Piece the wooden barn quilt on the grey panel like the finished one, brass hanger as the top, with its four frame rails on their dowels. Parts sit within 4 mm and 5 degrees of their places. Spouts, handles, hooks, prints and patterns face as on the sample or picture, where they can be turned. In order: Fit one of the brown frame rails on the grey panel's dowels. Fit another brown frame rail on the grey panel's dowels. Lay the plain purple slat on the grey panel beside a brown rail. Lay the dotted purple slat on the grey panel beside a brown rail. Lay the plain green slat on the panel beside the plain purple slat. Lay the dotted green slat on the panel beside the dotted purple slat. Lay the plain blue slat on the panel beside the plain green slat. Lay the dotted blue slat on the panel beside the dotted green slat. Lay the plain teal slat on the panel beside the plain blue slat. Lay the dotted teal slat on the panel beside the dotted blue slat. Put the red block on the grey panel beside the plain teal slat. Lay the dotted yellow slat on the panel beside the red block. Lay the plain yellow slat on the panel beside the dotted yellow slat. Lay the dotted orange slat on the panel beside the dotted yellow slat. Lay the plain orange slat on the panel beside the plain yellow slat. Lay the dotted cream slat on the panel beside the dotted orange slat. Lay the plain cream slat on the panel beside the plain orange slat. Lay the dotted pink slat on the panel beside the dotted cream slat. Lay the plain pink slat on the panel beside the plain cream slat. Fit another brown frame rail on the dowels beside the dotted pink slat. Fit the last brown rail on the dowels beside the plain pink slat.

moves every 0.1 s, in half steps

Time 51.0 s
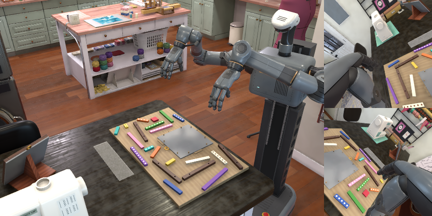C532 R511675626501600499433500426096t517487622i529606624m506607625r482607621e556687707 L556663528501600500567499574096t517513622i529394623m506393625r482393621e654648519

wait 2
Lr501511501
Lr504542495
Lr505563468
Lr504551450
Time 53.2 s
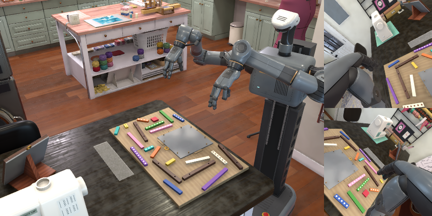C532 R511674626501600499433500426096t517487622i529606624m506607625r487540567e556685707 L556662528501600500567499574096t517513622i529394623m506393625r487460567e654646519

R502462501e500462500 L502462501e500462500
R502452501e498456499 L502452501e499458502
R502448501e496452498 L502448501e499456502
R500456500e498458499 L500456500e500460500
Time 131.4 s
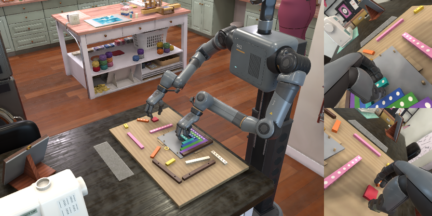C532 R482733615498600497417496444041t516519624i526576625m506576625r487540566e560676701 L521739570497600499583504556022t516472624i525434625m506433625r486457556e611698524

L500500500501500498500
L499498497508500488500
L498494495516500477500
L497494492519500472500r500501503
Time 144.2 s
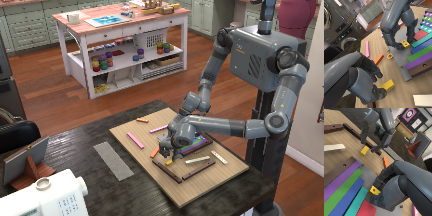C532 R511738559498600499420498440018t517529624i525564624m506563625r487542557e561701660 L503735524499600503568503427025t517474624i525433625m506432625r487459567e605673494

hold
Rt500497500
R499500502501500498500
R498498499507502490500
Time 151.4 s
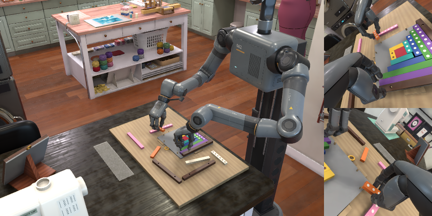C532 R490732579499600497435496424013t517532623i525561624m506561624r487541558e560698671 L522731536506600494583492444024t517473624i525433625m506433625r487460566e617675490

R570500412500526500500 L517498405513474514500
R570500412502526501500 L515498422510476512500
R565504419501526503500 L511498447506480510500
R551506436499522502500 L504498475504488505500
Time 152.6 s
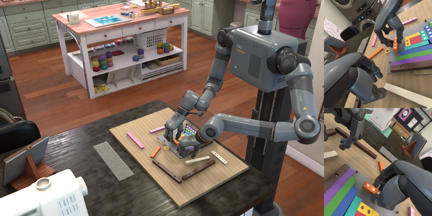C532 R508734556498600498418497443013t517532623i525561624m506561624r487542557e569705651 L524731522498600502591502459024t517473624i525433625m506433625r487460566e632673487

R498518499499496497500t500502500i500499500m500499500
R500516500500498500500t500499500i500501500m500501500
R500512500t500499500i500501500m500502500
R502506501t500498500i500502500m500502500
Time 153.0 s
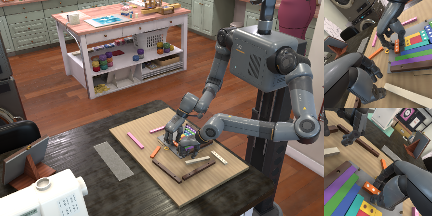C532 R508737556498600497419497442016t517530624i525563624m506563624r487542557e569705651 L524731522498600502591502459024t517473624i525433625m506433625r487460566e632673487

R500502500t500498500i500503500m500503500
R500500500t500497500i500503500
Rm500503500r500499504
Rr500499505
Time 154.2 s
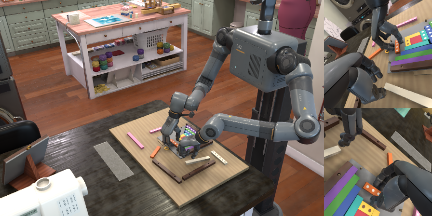C532 R508736555527595518422532446023t516527624i525567624m506567624r487540567e554700641 L524731521498600502591502459024t517473624i525433625m506433625r487460566e632673487

R517498511
R522500514
R521498511
R517500506 L500500500
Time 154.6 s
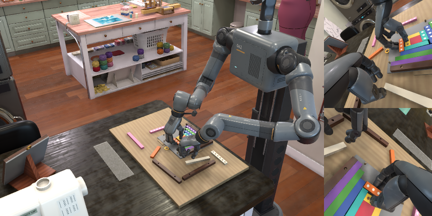C532 R513735558527595518422533447023t516527624i525567624m506567624r487540567e555701643 L524731522498600502591502459024t517473624i525433625m506433625r487460566e632673487

R508498502
R496486495
R484474492500498500500
R482474500498490499500
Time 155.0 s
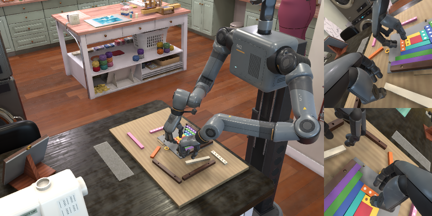C532 R511732557527595518423533445023t516527624i525567624m506567624r487540567e555701642 L524731521498600502591502459024t517473624i525433625m506433625r487460566e632673487

R485482515496480500500 L497500501
R480488530492472503500 L483502511
R473492540490468502500 L463502524499500502500
R471498543490468502500 L436502537
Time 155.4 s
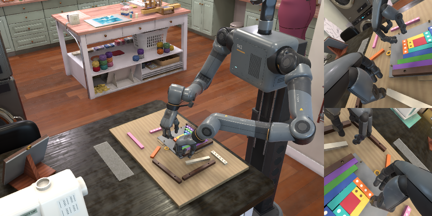C532 R506729564522596518436528429023t516527624i525567624m506567624r487540567e552699649 L518731525498600502591503459024t517473624i525433625m506433625r487460566e628675488

R468500544490466502500 L416504544
R468502544490466502500 L407500549
R469500543490466502500 L408500552
R471500543490466502500 L408502552
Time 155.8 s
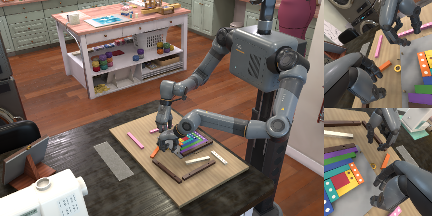C532 R500730573516597516456521413023t516527624i525567624m506567624r487540567e550697659 L499732536498600502591502459024t517473624i525433625m506433625r487460566e609678496

R473498544490466502500 L412508549501500503500
R471498543492468503500 L431512538
R471500543492468503500 L453516525
R472500542491466500500 L477510510
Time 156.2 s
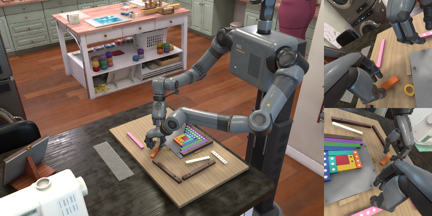C532 R493730583510599512479514403023t516527624i525567624m506567624r487540567e548693668 L485735543498600502591503458024t517473624i525433625m506433625r487460566e594678506

R471500543491466500500 L494504503
R471498543492466503500
R471500543492466503500
R471500543490466502500 L500498500
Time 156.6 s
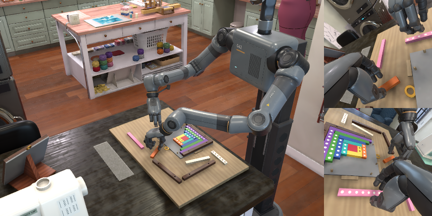C532 R487729591507599509502509400023t516527624i525567624m506567624r487540567e544689673 L485735543497600502591504459024t517473624i525433625m506433625r487460566e593678507

R470500545490466502500
R468498544492466503500
R469498543492466503500
R471498543490466502500
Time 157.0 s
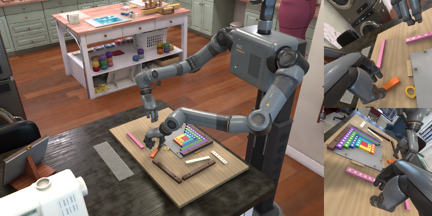C532 R480729601503600502530501405023t516527624i525567624m506567624r487540567e540685675 L485735543497600502591504459024t517473624i525433625m506433625r487460566e593678507

R472498542490468502500
R477498535492472503500
R485498524495476502500
R492498512497486501500
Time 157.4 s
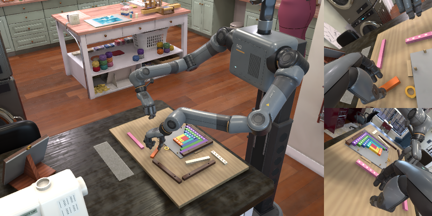C532 R475729608502600496548496413023t516527624i525567624m506567624r487540567e536681674 L485735543497600502591504459024t517473624i525433625m506433625r487460566e593678507

hold
hold
hold
L500512500
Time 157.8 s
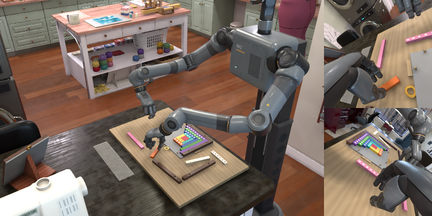C532 R475729608502600496549496413023t516527624i525567624m506567624r487540567e535681674 L485735543497600502591504459024t517473624i525433625m506433625r487460566e593678507

L501526498
L501528498
L501522498t500497500i500504500m500503500
L500514500500502500500t500495500i499506500m500505500
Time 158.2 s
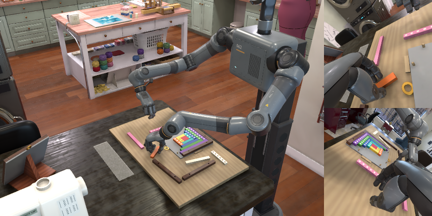C532 R475729608502600496549496413023t516527624i525567624m506567624r487540567e535681674 L485741543497600502591503458020t517472624i525435625m506435625r487460566e593679509

R502500501 L500506500t500495500i499507500m500505500
L499500502500500500500t500495500i499506500m500505500
Lt500499499i500502499m500501499
Lt501495499i500503499m500502499r500500499
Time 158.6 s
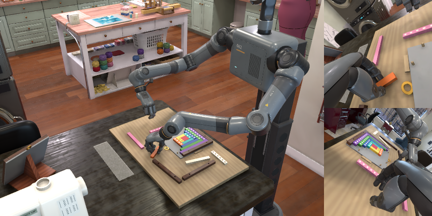C532 R475729608502600496549496413023t516527624i525567624m506567624r487540567e535681674 L485741543497600502591503458015t516470624i525439625m506438625r487460566e593679509

L501498498t501491497i500504498m500503498r500500497
L501484498t501489497i500505498m500504498
L503470504500502500500r500500497
L511468517500510500500i499506498r500500497
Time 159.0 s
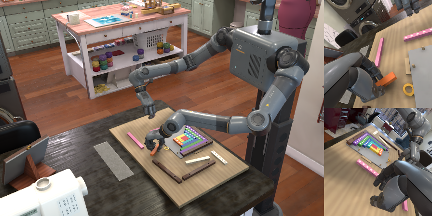C532 R475729608502600496549496413023t516527624i525567624m506567624r487540567e535681674 L485737544497600502590503457013t517468623i525439625m506439624r487460563e593678508

L525472533500518500500m500504499r500500497
L541482555500526500500r500500497
L556492574500532500500
L561496583500534500500r500499497e514502491
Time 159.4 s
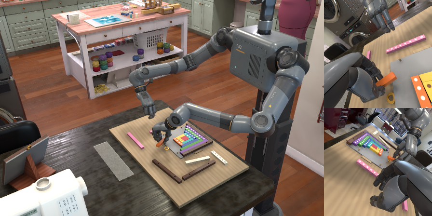C532 R475729608502600496549496413023t516527624i525567624m506567624r487540567e535681674 L495733557497600503579504439013t516468623i525439625m506439624r487460559e596679505

L560500585501532498500e507502495
L561502583501532498500
L560506580500532500500t502490497m500505498r500499499
L546506564500528500500
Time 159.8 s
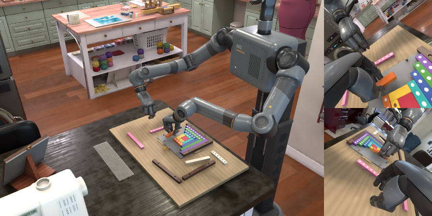C532 R475729608502600496549496413023t516527624i525567624m506567624r487540567e535681674 L508734574498600503563504422012t517468623i525439625m506439624r487458557e598680505

L532506543501524498500
L516502522501514498500
L505500507
hold
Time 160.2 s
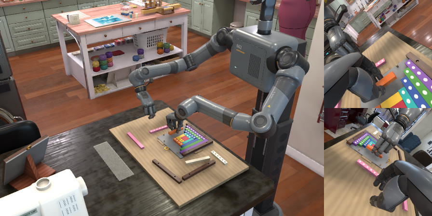C532 R475729608502600496549496413023t516527624i525567624m506567624r487540567e535681674 L511735578499600503556504417012t517468623i525439625m506439624r487458557e597680506

hold
L498510499500500500500
L497518501499502502500t501492498i500505499m500503499r500499500
L499520502t500497500i500502500m500501500
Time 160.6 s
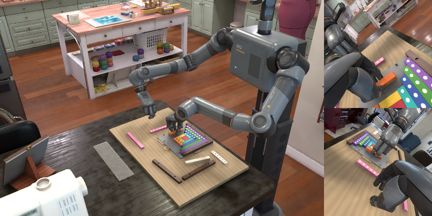C532 R475729608502600496549496413023t516527624i525567624m506567624r487540567e535681674 L511737579498600503555504417013t517468623i525439625m506439624r486457557e597680506

L499518502t500501500i500499500m500499500r500501500
L500512500t500501500m500499500r500501500
Lt500502500i500498500m500498500
L501502498t500502500i500497500m500497500
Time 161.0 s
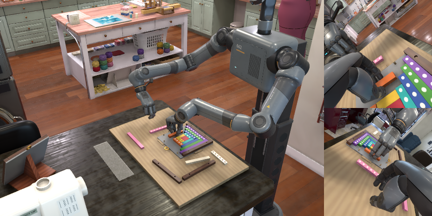C532 R475729608502600496549496413023t516527624i525567624m506567624r487540567e535681674 L511739579498600503555504417017t517471624i525437625m506437625r487458557e597681507

Lt500503500i500497500m500497500
Li500496500m500497500r500500501
L500500500
L500500500498500499500t500503500
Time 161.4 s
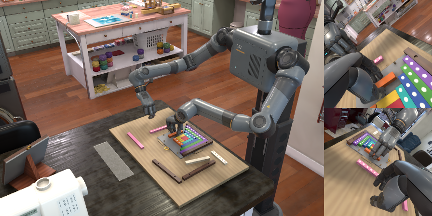C532 R475729608502600496549496413023t516527624i525567624m506567624r487540567e535681674 L511739579498600503555503417022t517472623i525433625m506434625r487458558e597681507

L499498502488500492500
L498496504479500485500
L498494508473498482500t501500500r500501502
L496494507472498481500t500499500r500501505
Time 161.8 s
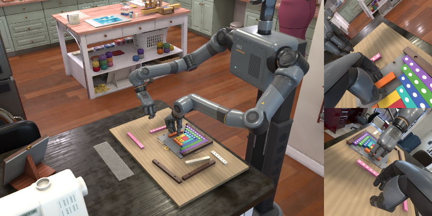C532 R475729608502600496549496413023t516527624i525567624m506567624r487540567e535681674 L511739579509599487555484418024t517474623i525433625m506433625r487459559e590678510

L496492507473498479500r500501506
L500494504475500483500r500501505
L507496495485500490500r500500504
L514498482
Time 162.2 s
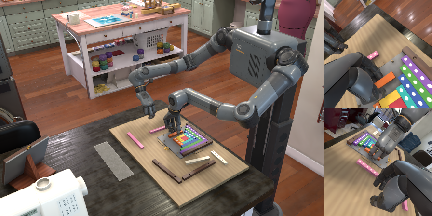C532 R475729608502600496549496413023t516527624i525567624m506567624r487540567e535681674 L512738578519594473553467422024t517473623i525433625m506433625r487460565e582674516

L516498477
L516500481
L514500487
L509498496
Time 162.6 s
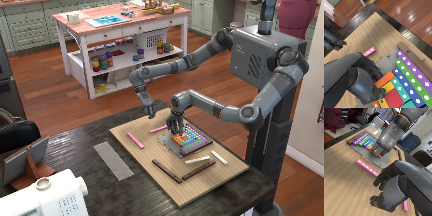C532 R475729608502600496549496413023t516527624i525567624m506567624r487540567e535681674 L515737574519594473553467422024t517473623i525433625m506433625r487459566e585674512

L498484508
L491472513500498500500
L500474504501490503500
L513482489500480504500
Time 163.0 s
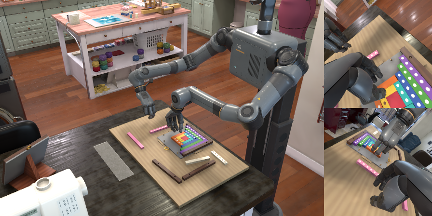C532 R475729608502600496549496413023t516527624i525567624m506567624r487540567e535681674 L514733576519595474556467423024t517473623i525433625m506433625r487459566e585673511

L528490472501472507500
L537494463503468508500
L543498459503466508500
L543500461502464510500
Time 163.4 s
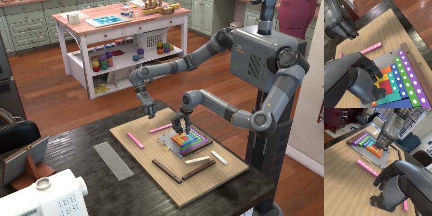C532 R475729608502600496549496413023t516527624i525567624m506567624r487540567e535681674 L522731568519596480576473441024t517473623i525433625m506433625r487459566e596677503

L540500462502464510500
L540500462502466510500
R500500500 L541500460501466507500e565508475
L541500460501466507500e563506478
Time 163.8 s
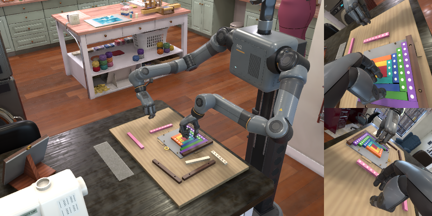C532 R475729608502600496549496413023t516527624i525567624m506567624r487540567e535681674 L531731560517598487591480463024t517473623i525433625m506433625r487459566e611680497

L541500460502466510500
L543500461502466510500
L543500461503466508500
L540500462501466507500
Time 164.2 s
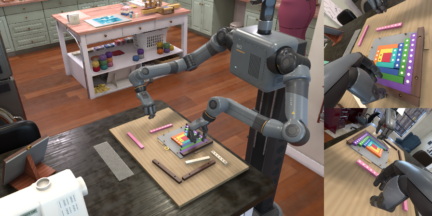C532 R475729608502600496549496413023t516527624i525567624m506567624r487540567e535681674 L539731552513599492598486484024t517473623i525433625m506433625r487459566e626682494

L540500462500466509500
L541500460500466509500
L543502461503464508500
L543502461503464508500
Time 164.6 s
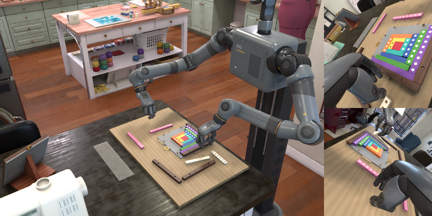C532 R475729608502600496549496413023t516527624i525567624m506567624r487540567e535681674 L548731543507600497599493514024t517473623i525433625m506433625r487459566e641682494

L543500461500466509500e560490502
L543502461500466509500
L540506462502466510500
L539510464503466508500
